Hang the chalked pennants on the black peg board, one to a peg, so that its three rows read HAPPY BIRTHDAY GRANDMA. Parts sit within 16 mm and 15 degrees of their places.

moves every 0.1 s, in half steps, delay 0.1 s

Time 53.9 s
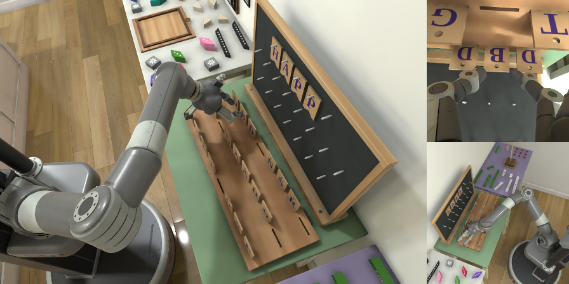C559 R502688401561575523465500594038t500468676i530624657m500530678r470625656e440626289

hold
hold
R506510504
R514522506
R518528508
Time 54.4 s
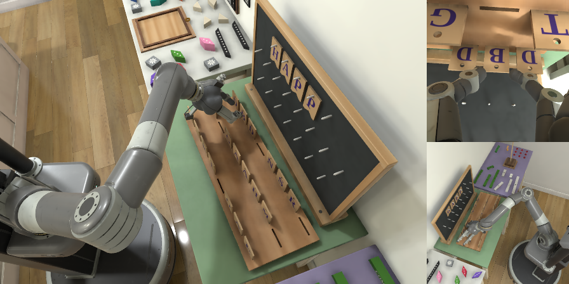C559 R503689402561575523464500593038t500468676i530624657m500530678r470625656e441627290

R518524506t500504500m500496500
R518516506m500495500
R516508506t500505500
R508502504t500501500i500499501r500498502
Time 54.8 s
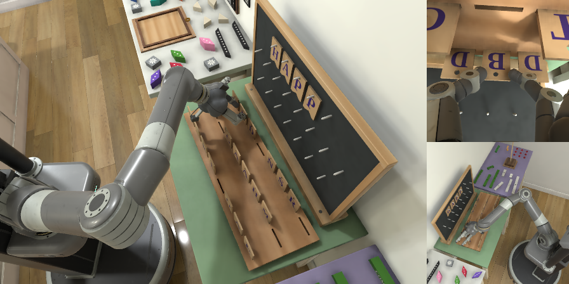C559 R507694403561576523465500593033t500470676i530624657m500527678r470625656e442629291

Rt500501500i500497502m500498500r500496503e504508500
Rt500501500i500499500r500499501
Ri500498502r500498501
Ri500498502m500498499r500497502
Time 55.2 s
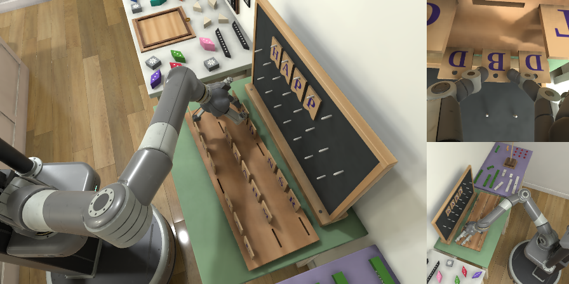C559 R508694404561576523464500593030t500472676i530622659m500525678r470623658e443630292

Ri500496504r500496503
Ri500497503r500497503
R498500498r500497502
Ri500500499
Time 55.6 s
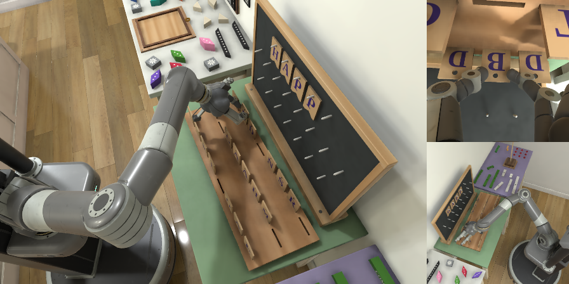C559 R508694404561575523464500593030t500472676i530620661m500525678r470620661e443630292

R498498500r500498501
R496492500i500502498
R494484498
R498470498500502498500
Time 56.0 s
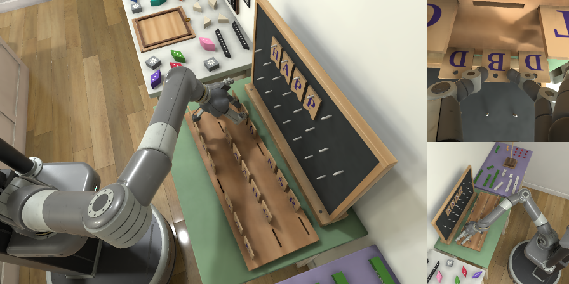C559 R507693403561575523464500593030t500472676i530616665m500525678r470617663e443630292

R504456500502502494500
R508434504504502490500e486476498
R510416508504502486500e484472502
R506412528504502484500e486466520
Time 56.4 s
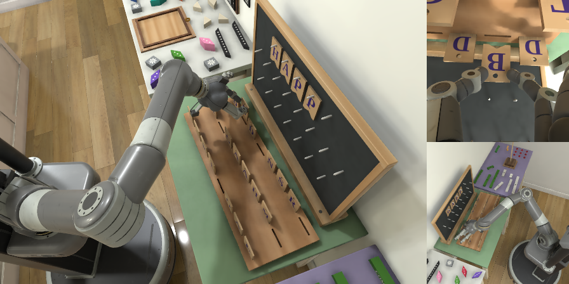C559 R508681404566571524466500594030t500472676i530616665m500525678r470617663e439624291

R500414552506502482500e490464540
R492422572506504482500e492466558
R488432580506504482500e494472570
R496444578506502484500e496480570
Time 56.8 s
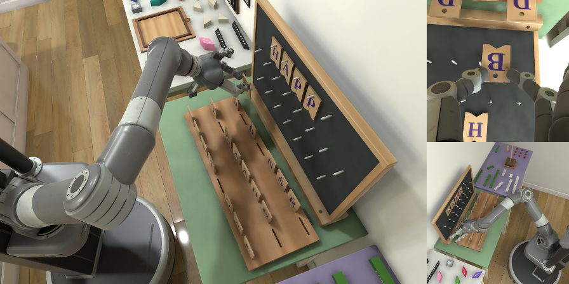C559 R508663416575561525468500595030t500472676i530616665m500525678r470617663e438616304

R510454566504502486500e500490560
R524470542e504500542
R530486520
R522494506
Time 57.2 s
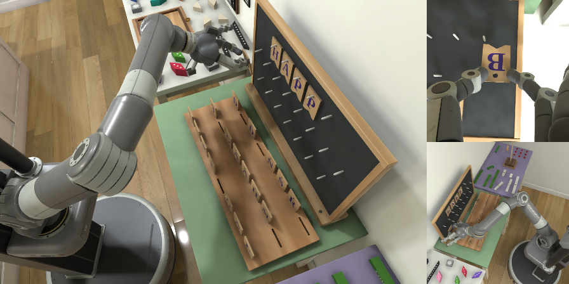C559 R510654428580555525469501595030t500472676i530616665m500525678r470617663e438615313

hold
hold
R500500498502500498500
hold
